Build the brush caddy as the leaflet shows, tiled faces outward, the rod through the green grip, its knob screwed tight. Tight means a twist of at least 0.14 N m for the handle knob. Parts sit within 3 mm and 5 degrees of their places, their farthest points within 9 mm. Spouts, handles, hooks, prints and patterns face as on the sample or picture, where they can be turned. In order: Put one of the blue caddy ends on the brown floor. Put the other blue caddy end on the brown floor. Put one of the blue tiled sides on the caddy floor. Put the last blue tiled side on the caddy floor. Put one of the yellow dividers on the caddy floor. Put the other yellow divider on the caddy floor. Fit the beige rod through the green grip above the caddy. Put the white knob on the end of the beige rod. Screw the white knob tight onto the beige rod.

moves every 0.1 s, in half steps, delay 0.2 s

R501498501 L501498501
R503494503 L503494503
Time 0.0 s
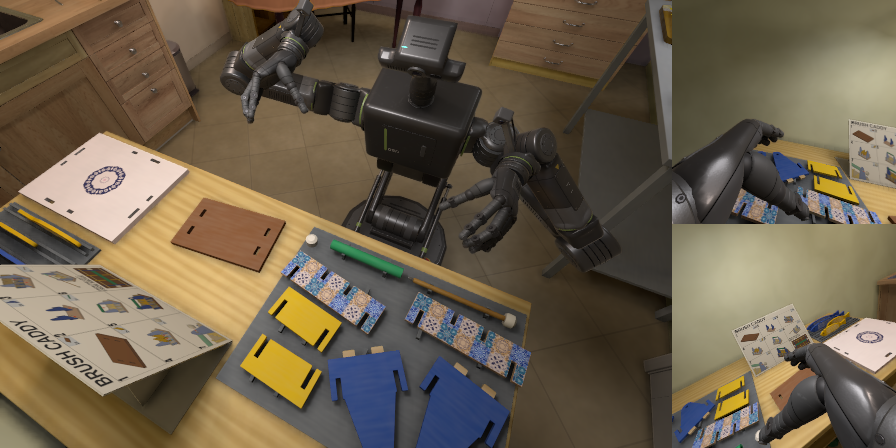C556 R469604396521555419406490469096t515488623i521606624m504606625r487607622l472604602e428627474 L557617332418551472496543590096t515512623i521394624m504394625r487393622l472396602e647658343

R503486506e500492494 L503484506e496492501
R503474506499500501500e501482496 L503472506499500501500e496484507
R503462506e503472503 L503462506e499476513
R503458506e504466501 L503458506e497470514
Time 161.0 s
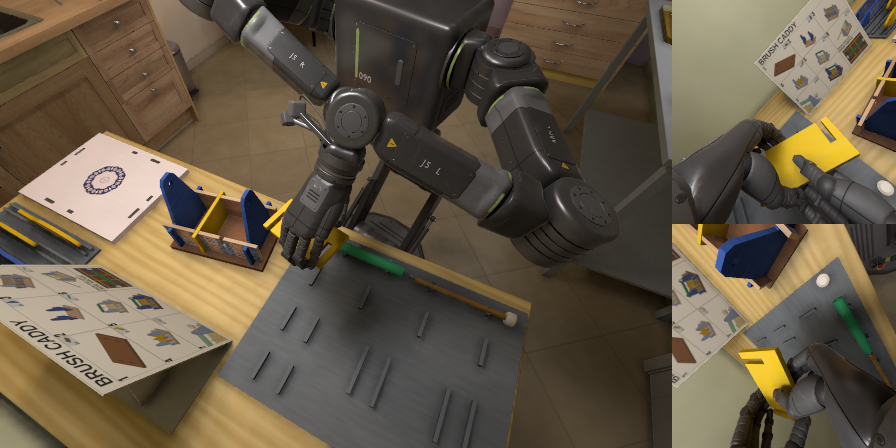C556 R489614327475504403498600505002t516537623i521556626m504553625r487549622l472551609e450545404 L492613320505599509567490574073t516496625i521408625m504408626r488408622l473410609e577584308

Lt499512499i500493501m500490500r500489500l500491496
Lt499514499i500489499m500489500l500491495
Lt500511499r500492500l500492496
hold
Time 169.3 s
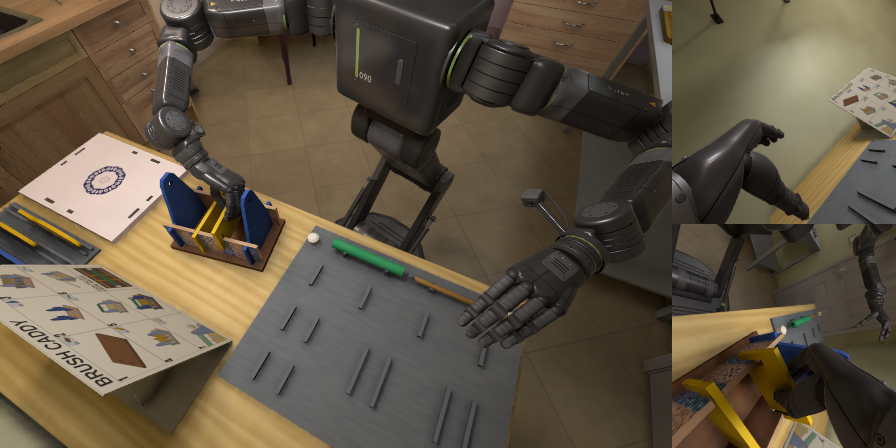C556 R438650361494590456600505496003t515536624i521555625m504553625r487549621l472551609e413583453 L554609284441571461559571539096t515512623i521396625m504395625r487394622l472396602e654593363

R499510501
R499510501
R499510501
R499510501
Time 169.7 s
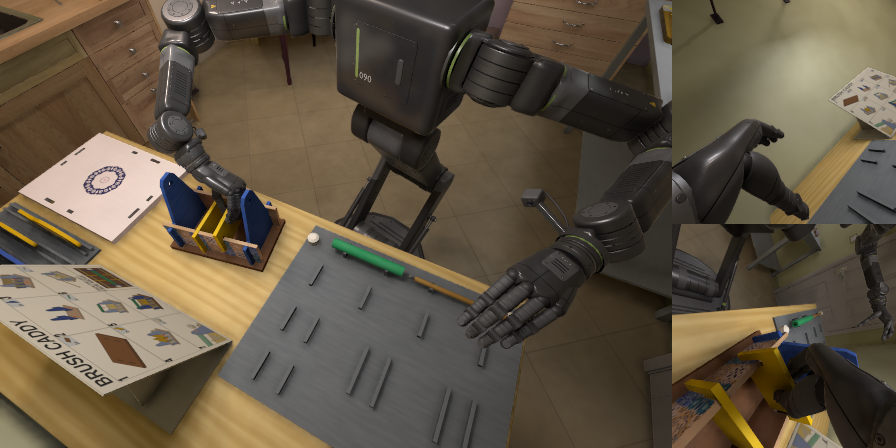C556 R438652361494590456600505496003t515536624i521555625m504553625r487549621l472551609e413584453 L554609284441571461559571539096t515512623i521396625m504395625r487394622l472396602e654593363

R499510501
R499512501
R499518501
R499522501
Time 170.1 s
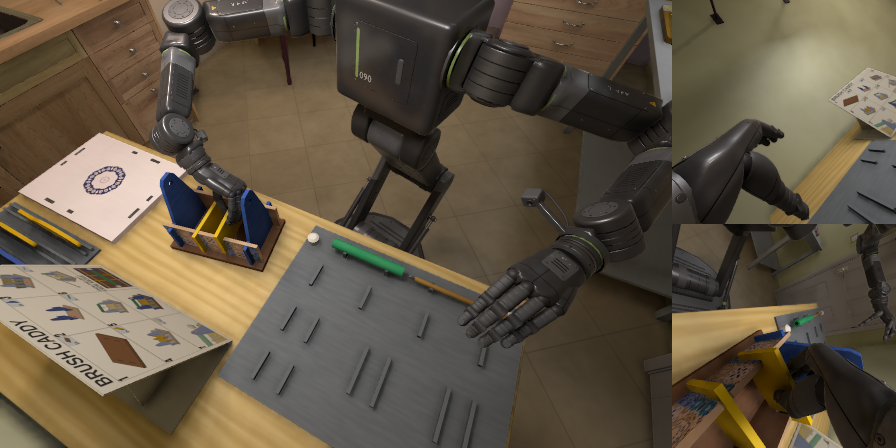C556 R438653361493589456600505496003t515536624i521555625m504553625r487549621l472551609e413585453 L554609284441570461559571539096t515512623i521396625m504395625r487394622l472396602e654593363

R497500500
Rt507540477i498477488m501490494r501495498
hold
hold
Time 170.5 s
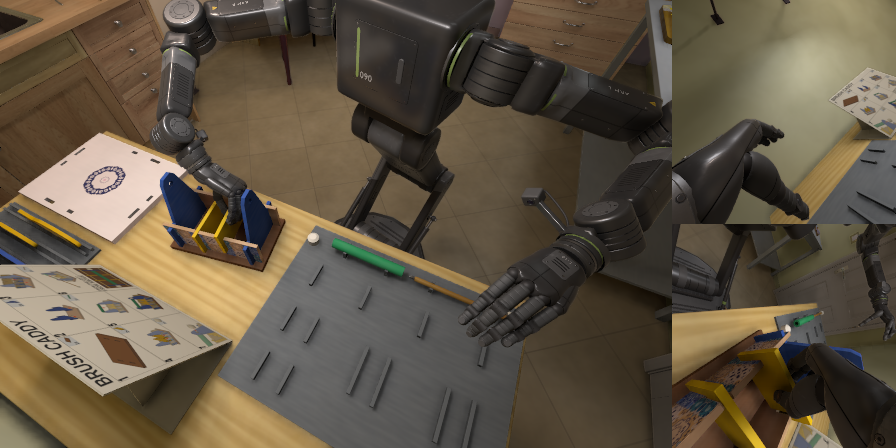C556 R438653361493590456600505496003t515536624i521555625m504553625r487549621l472551609e413586453 L555609284441570461559571539096t515512623i521396625m504395625r487394622l472396602e654593363

hold
hold
R499500501501504501500t504539478i498476488m499489494r501494497
R499500501501506501500
R499498501500506500500
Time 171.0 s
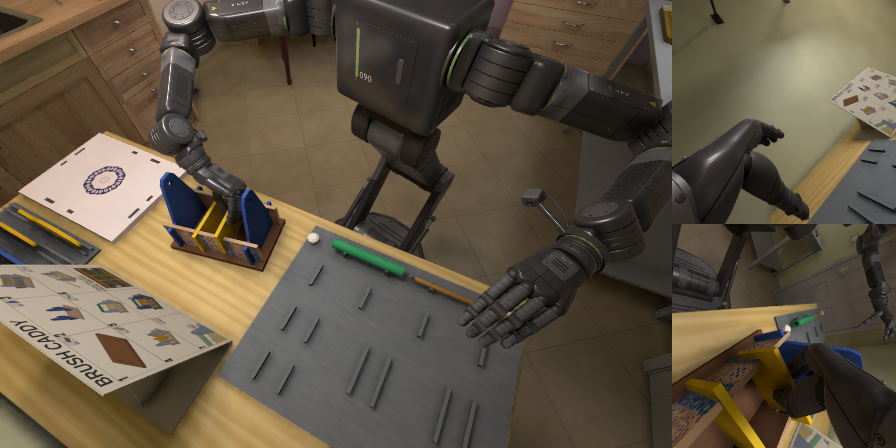C556 R438653361493590456600506496002t516537623i521555625m506553625r487550622l472551609e413586452 L554609284441570461559571539096t515512623i521396625m504395625r487394622l472396602e654593363

R499498501500506500500
R500498500500506500500
hold
hold
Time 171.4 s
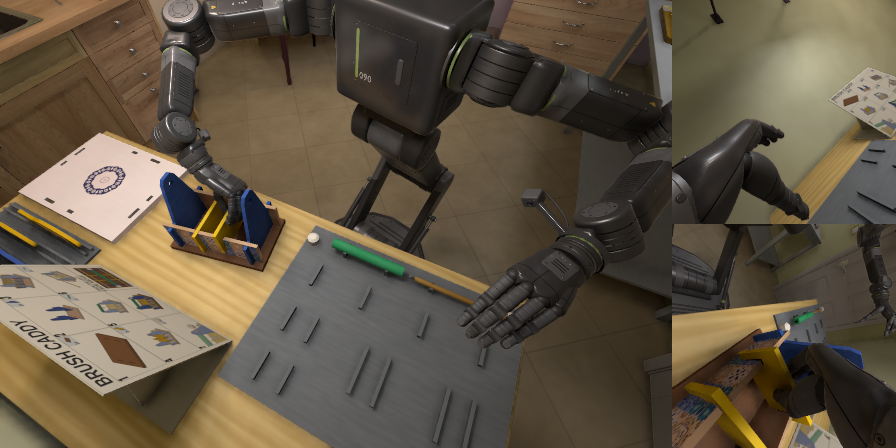C556 R438653361491590457599506492002t516537623i521556626m504553625r487549621l472551609e413585453 L554609284441571461559571539096t515512623i521396625m504395625r487394622l472396602e654593363

Rt503539478
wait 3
R499502501
R499508501
R497512503
R497516503
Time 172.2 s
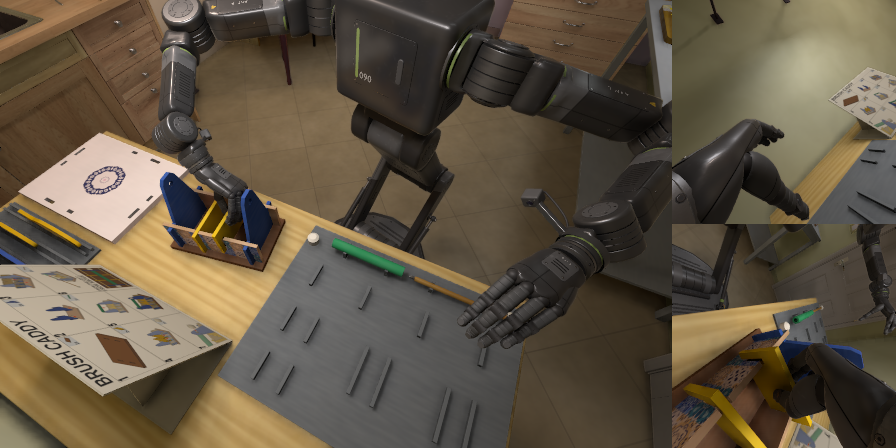C556 R438653361490590457599506491002t516537623i521556626m504553625r487549621l472551609e413585453 L554609284441570461559571539096t515512623i521396625m504395625r487394622l472396602e654593363

R497520500t502538478i499475487r502494497
R496524501
R497500500500500500500
R496500501501500499500t506539477i499476488r501495498
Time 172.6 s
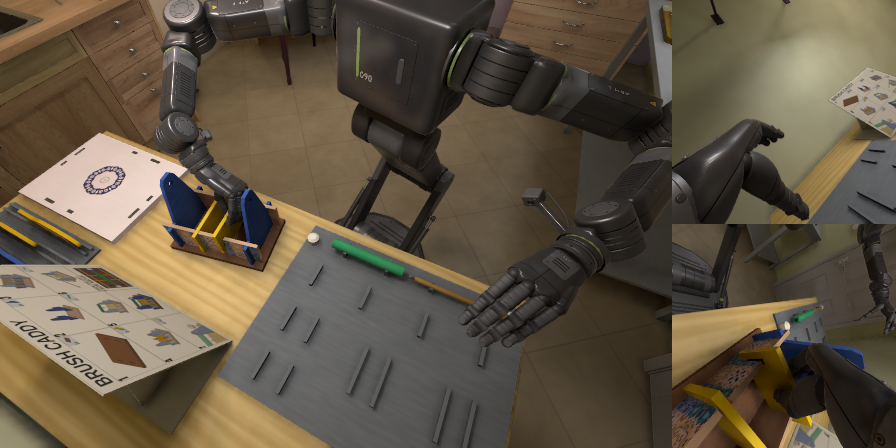C556 R438654361490589456599506491002t515537623i520555625m504553625r488549621l472551609e413585453 L555609285441570461559571539096t515512623i521396625m504395625r487394622l472396602e654593363

hold
hold
R499502501
hold
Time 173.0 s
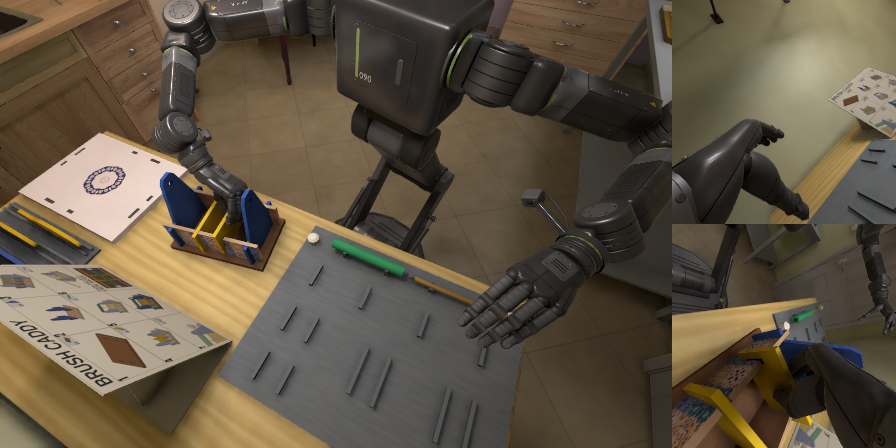C556 R438653360491589456599506491002t516537623i521556626m504553625r488550622l472551609e413585454 L554609284441570461559571539096t515512623i521396625m504395625r487394622l472396602e654593363

hold
R497500503500496500500
R497498503500494500500
R497498503
hold
Rt504538478
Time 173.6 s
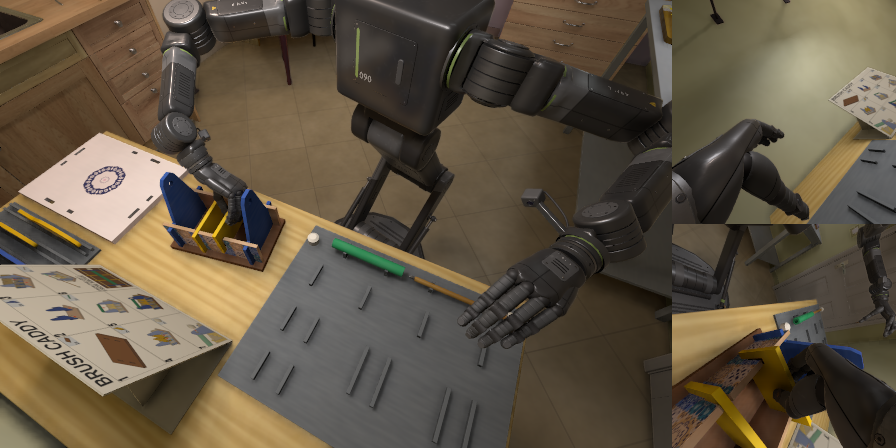C556 R438653361492589456600506493002t516537623i521556626m504553625r488550622l472551609e413586453 L554609284441570461559571539096t515512623i521396625m504395625r487394622l472396602e654593363

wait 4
R499502501
R499506501
R497510503
R497514503
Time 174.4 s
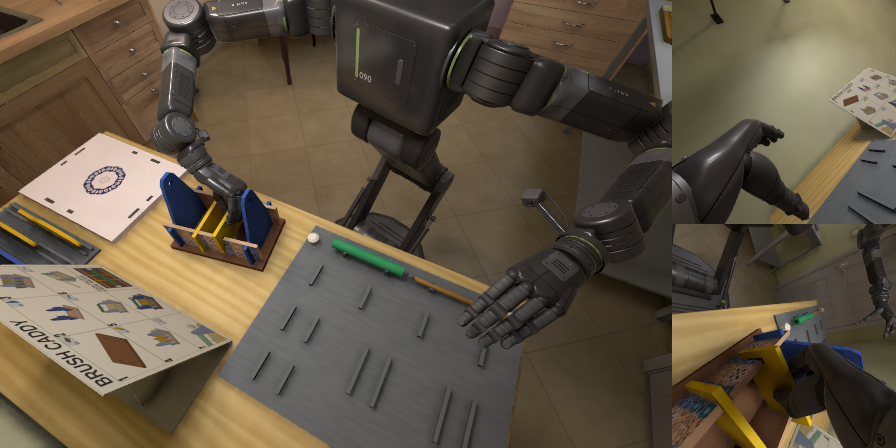C556 R438653361492589456600506494002t516537623i521556626m504553625r488550622l472551609e413586453 L554609284441570461559571539096t515512623i521396625m504395625r487394622l472396602e654593363

R497516503t503538478r500494497
R499514501
R499512501
R499512501
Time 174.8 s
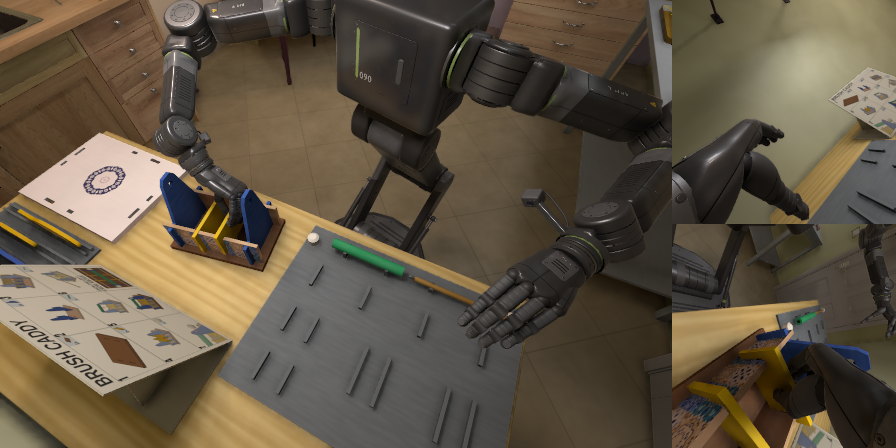C556 R438656361492589456600506494002t516537623i521556626m504553625r487549622l472551609e413587453 L554609284441570461559571539096t515512623i521396625m504395625r487394622l472396602e654593363

R499512501
R499514501
R499514501
R499512501
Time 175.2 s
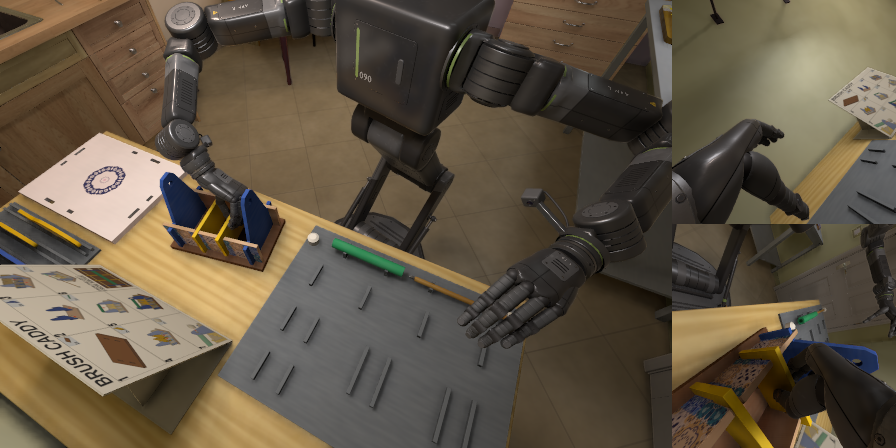C556 R438658361492589456600506494002t516537623i521556626m504553625r487549621l472551609e413588453 L554609284441570461559571539096t515512623i521396625m504395625r487394622l472396602e654593363

R499512501t503538478i498475487r502493497
R499512501
R497512503
R497514503
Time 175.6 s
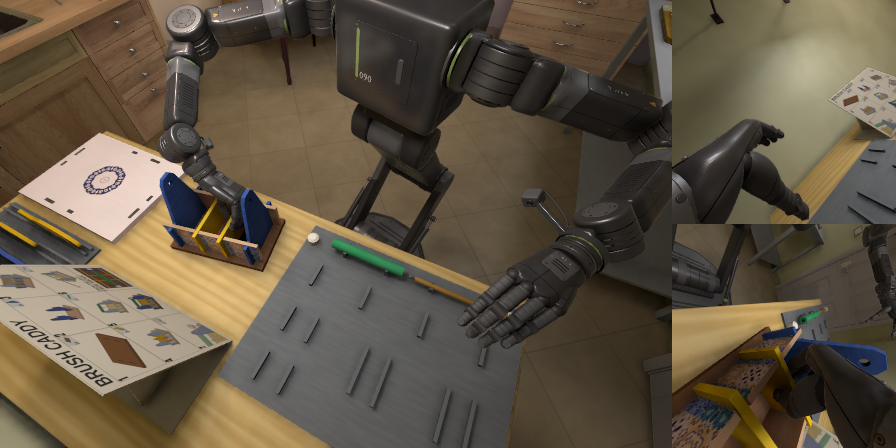C556 R438660361492589456600506494002t516537623i521556626m504553625r487549622l472551609e413590453 L554609284441570461559571539096t515512623i521396625m504395625r487394622l472396602e654593363

R497516503e501504496
R497520503e501504493
R496524501e501506493
R497526503t505539477i498476488r501495497
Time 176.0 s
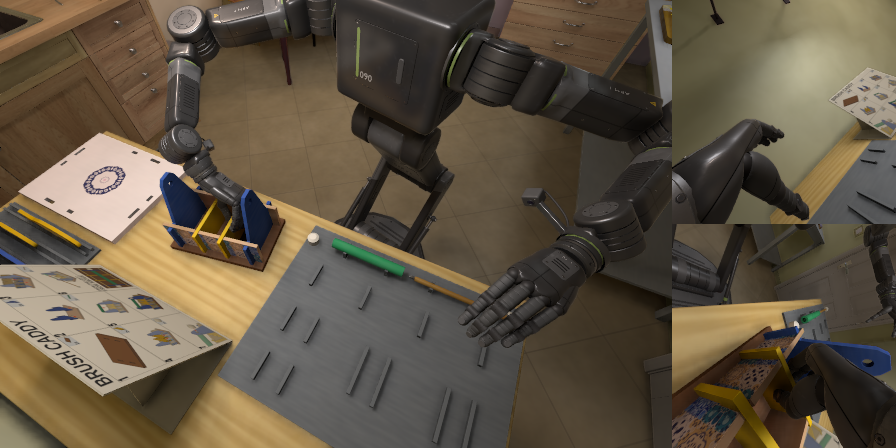C556 R438661361492589455600506494002t516537623i521555625m504552625r487549622l472551609e413590453 L555609285441570461559571539096t515512623i521396625m504395625r487394622l472396602e654593363

R496500501501500499500
hold
hold
R497502500
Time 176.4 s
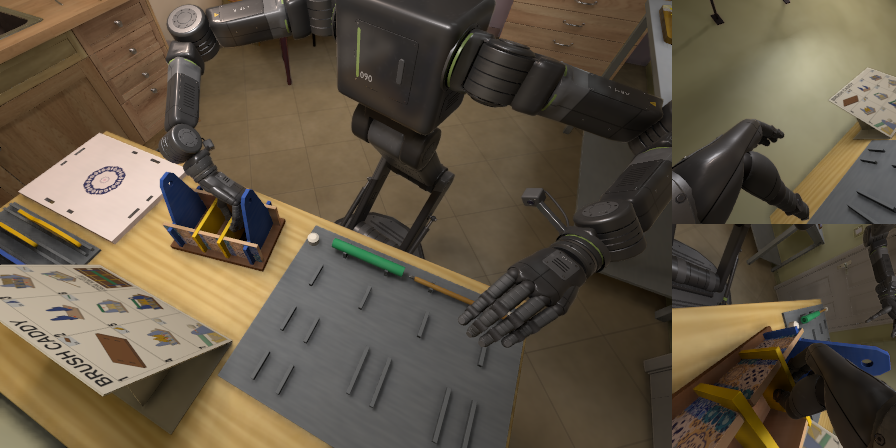C556 R438661361492589455600506494002t516537623i521555626m504553625r487549621l472551609e413590453 L554609284441570461559571539096t515512623i521396625m504395625r487394622l472396602e654593363

hold
hold
R499500501
hold
hold
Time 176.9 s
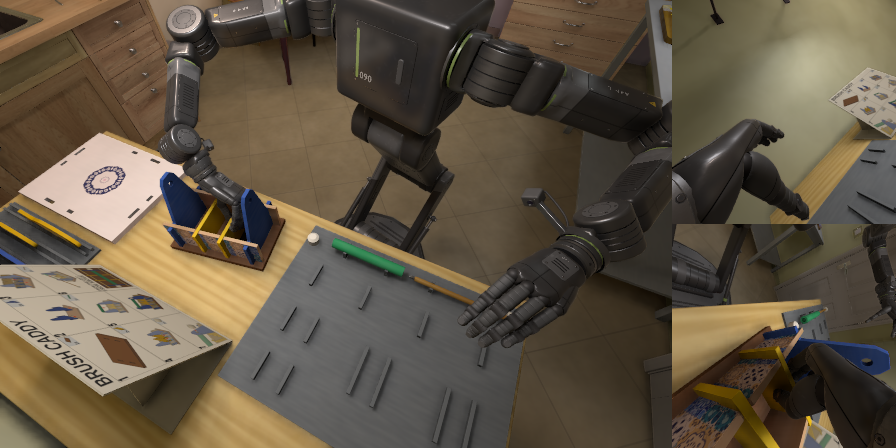C556 R438661361492589455600506494002t516537623i521555626m504553625r487549621l472551609e413590453 L554609284441570461559571539096t515512623i521396625m504395625r487394622l472396602e654593363

hold
R499498501
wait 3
R499500501t502529487i498482492m501492496r501496498
R497502500500500500500t500509497i499495498m500498499r500499500
R497504500t500499500i501501500m500501500r500501500l500501500
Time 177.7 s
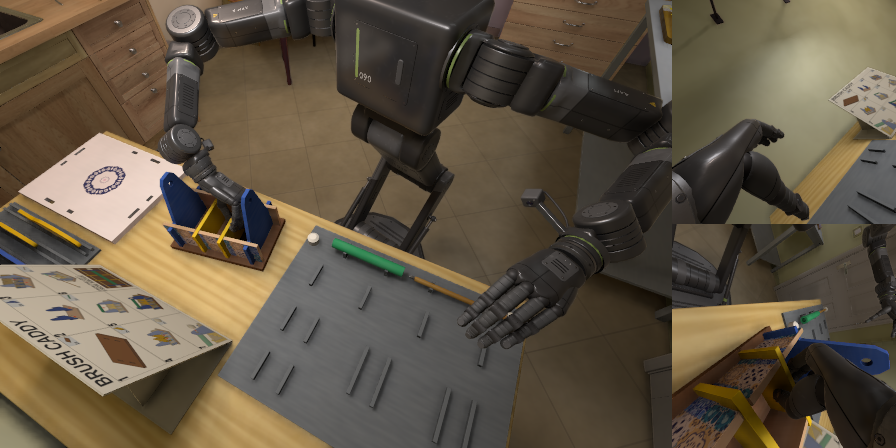C556 R438661361492589456600506494002t516537623i521555626m504553625r487549621l472551609e413590453 L554609284441571461559571539096t515512623i521396625m504395625r487394622l472396602e654593363

Rt501499500i503502500m500501500r500501500l500502500
Rt500499500i501502500m500502500r500502500l500503500
Rt500498500i501502500m500502500r500503500l500503500
Rt500494500i501506500m500508500r500508500l499508500
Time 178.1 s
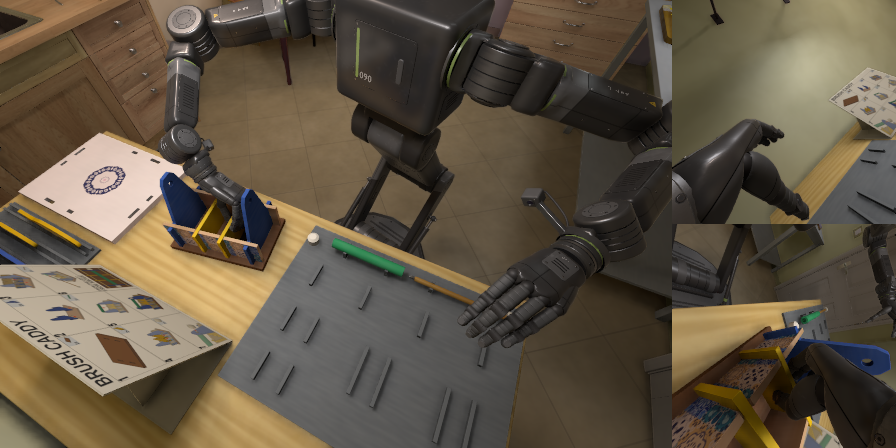C556 R438661361492589455600506494006t516535624i520557626m504554625r487551622l472552609e413590453 L554609284441570461559571539096t515512623i521396625m504395625r487394622l472396602e654593363

Ri501506500m500508500r501508499l500512500
Rt499497501i500504500r500509500l501508500
Rr500507500l501506500
hold
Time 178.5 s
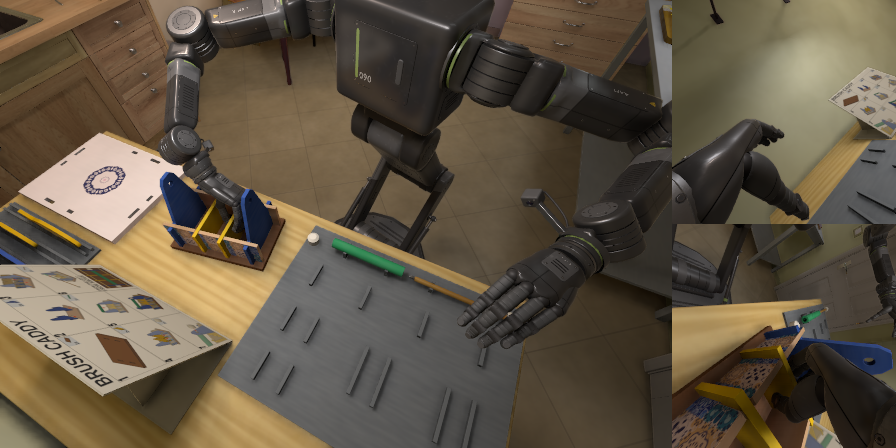C556 R438662361492589456600506494017t516530624i521563626m504561625r487558621l472560609e413590453 L554609284441571461559571539096t515512623i521396625m504395625r487394622l472396602e654593363

hold
R499492501
R499470501
R496442501
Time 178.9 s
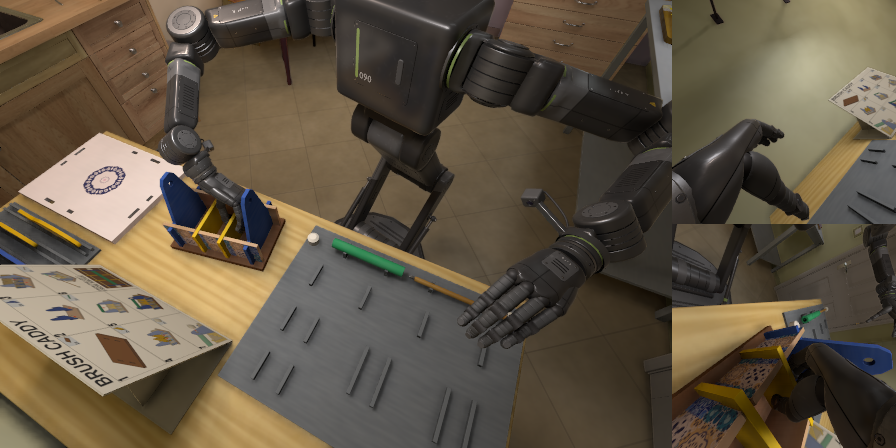C556 R438661361492589456600506494020t515529625i521564626m504563625r487564621l472566609e413590453 L554609284441571461559571539096t515512623i521396625m504395625r487394622l472396602e654593363

R490418501e496460510
R482402502e496452510
R477404503e497454511
R477416503
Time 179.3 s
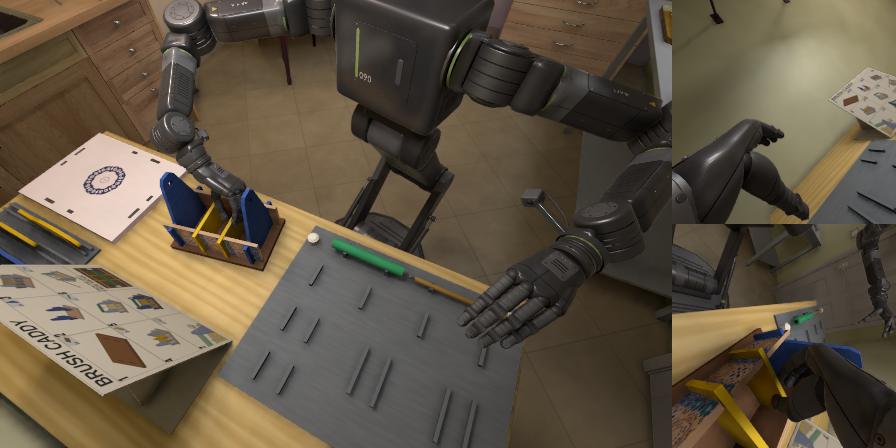C556 R437650361492589455600506494020t515529625i521564626m504563625r487565621l472566609e413585454 L554609284441571461559571539096t515512623i521396625m504395625r487394622l472396602e654593363

R480432500
R484454502
R490476501
hold
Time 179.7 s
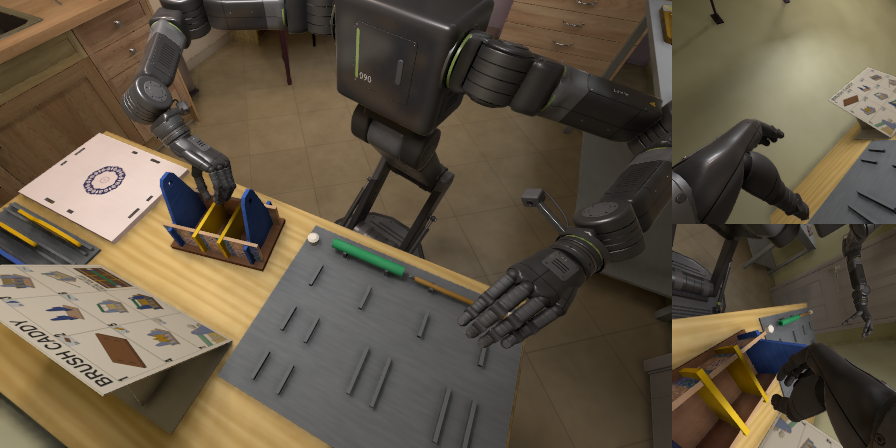C556 R433633361492589455600506494020t515529625i521564626m504563625r487565621l472566609e412577456 L554609284441570461559571539096t515512623i521396625m504395625r487394622l472396602e654593363

hold
hold
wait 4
R499476501
R499450501
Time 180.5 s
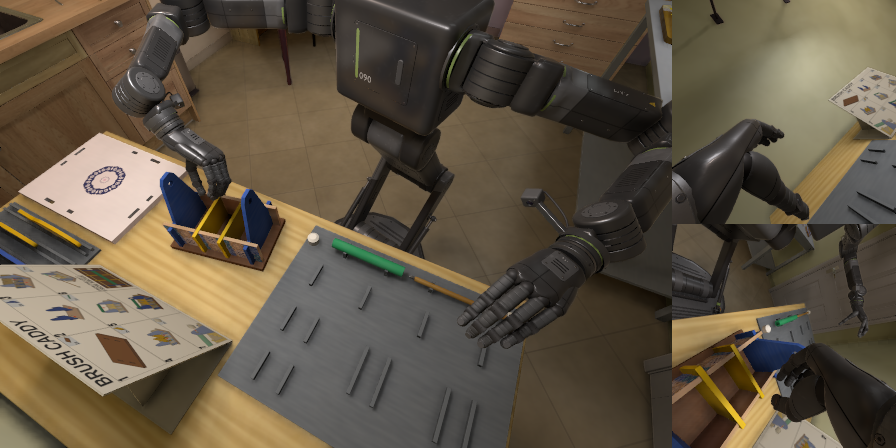C556 R432630361492589456600506494020t515529625i521564626m504563625r487565621l472566609e412576457 L554609284441571461559571539096t515512623i521396625m504395625r487394622l472396602e654593363

R500430500e503466500
R500426500e504460496
R497432500501500501500e504466496
R497454500
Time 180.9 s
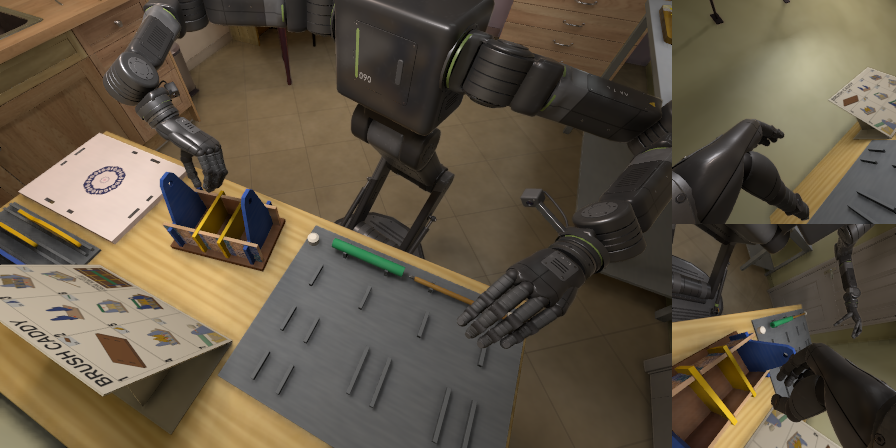C556 R432621361492589456600506494020t515529625i521564626m504563625r487565621l472566609e412573457 L554609284441571461559571539096t515512623i521396625m504395625r487394622l472396602e654593363

R497474500
hold
hold
hold
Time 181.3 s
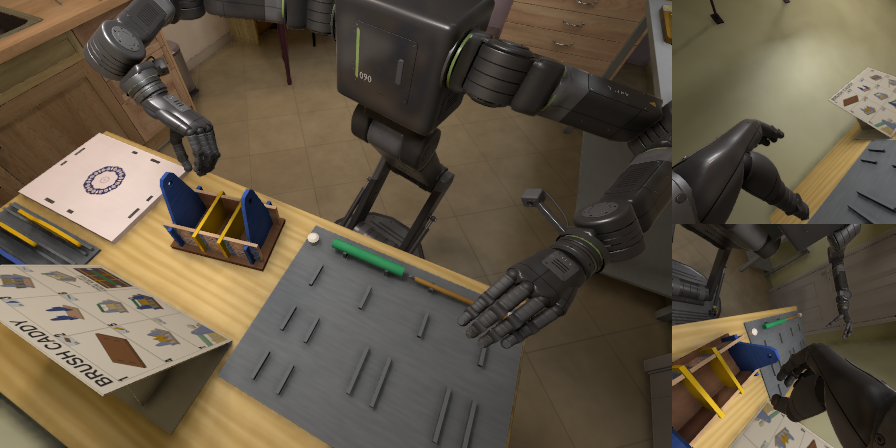C556 R432610361491589456600506494020t515529625i521564626m504563625r487565621l472566609e413568456 L554609284441570461559571539096t515512623i521396625m504395625r487394622l472396602e654593363

B499498503
B495493513
B489486528
B484479543
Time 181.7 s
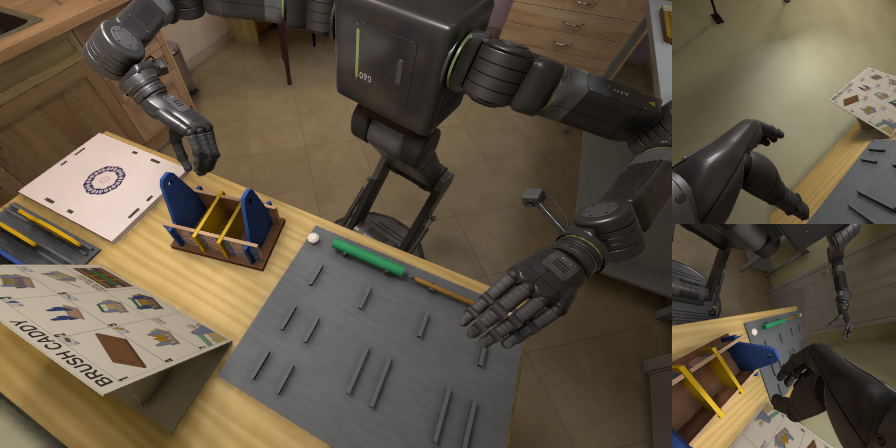C556 R432610360492590456600506494020t515529625i521564626m504563625r487565621l472566609e413568456 L555610285441571460559571539096t515512623i521396625m504395625r487394622l472396602e654593364

B479472555
R500496508 B476467563
B474464569
B474463573
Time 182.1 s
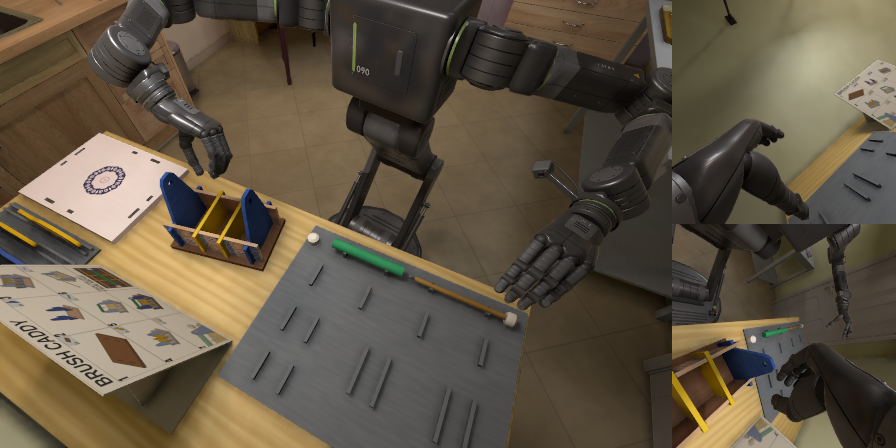C556 R439610359498590455599506508020t515529625i521564626m504563625r487565621l472566609e408568452 L572610300447571453553571547096t515512623i521396625m504395625r487394622l472396602e659593388

B474462574
B475464570
B476467564
B479472555
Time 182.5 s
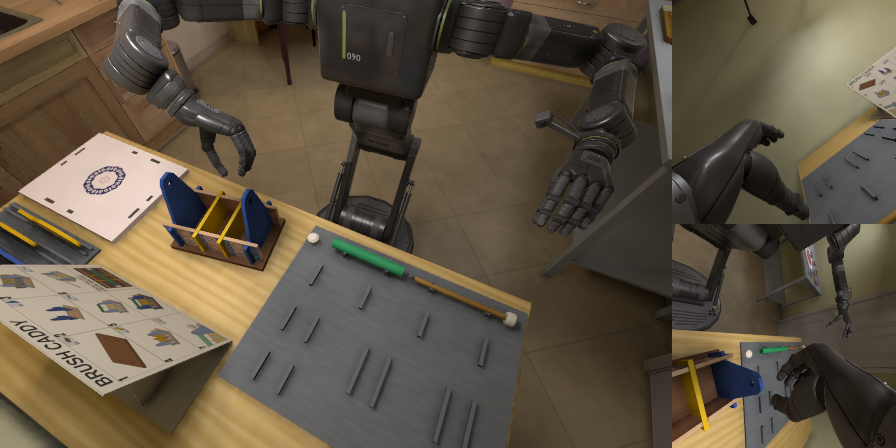C556 R452610359508589456595506529020t515529625i521564626m504563625r487565621l472566609e401568442 L593609330459570442541571557096t515512623i521396625m504395625r487394622l472396602e659593434

B484478544
B489485530
B494492516
hold
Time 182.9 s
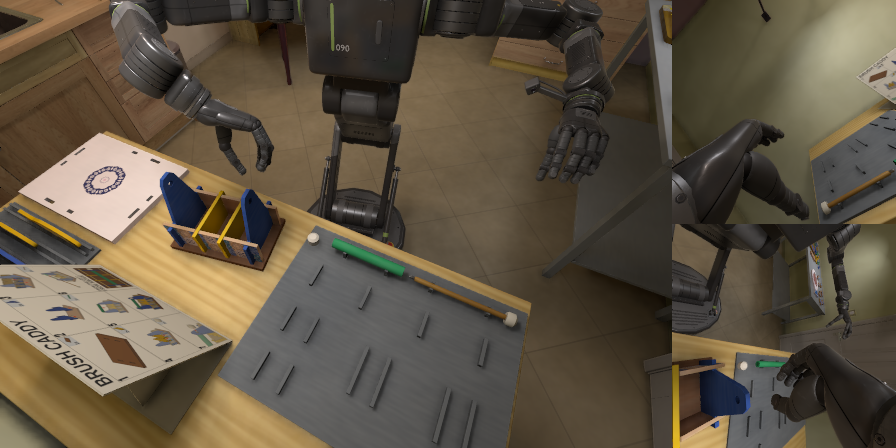C556 R459610360514589457590506544020t515529625i521564626m504563625r487565621l472566609e397568434 L604609354468570436532571563096t515512623i521396625m504395625r487394622l472396602e653593469

hold
hold
hold
hold
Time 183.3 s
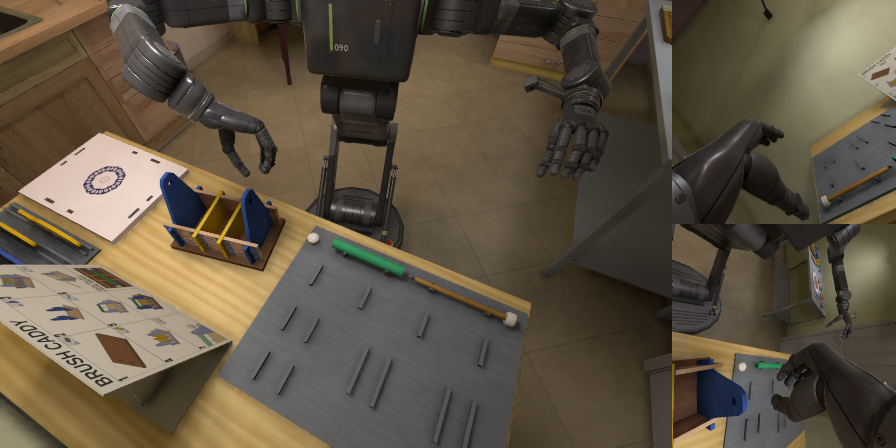C556 R461611359515590458589506545020t515529625i521564626m504563625r487565621l472566609e397568432 L605610355469571436531571563096t515512623i521396625m504395625r487394622l472396602e651593474

hold
hold
hold
R500500500500502500500t500501500
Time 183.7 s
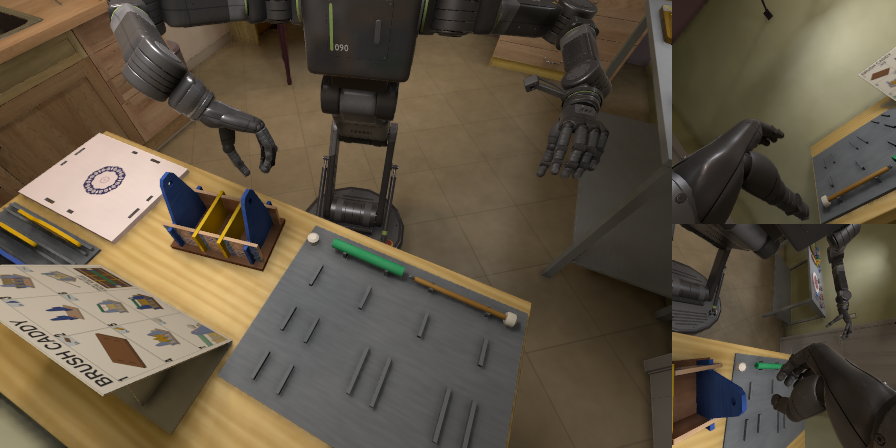C556 R461610360515589458589506545020t515529625i521564626m504563625r487565621l472566609e396568432 L605609356469570436531571563096t515512623i521396625m504395625r487394622l472396602e651593475

R506504497500508497500t500495500i500505500m500506500r500505500l500506500
R513508496501516496500t500489500i500511500m500511500r500511500l500511500
R521514493504526493500t500485500i500514500m500515500r500512500l500513500
R527516490503532491500r500510500l500509500
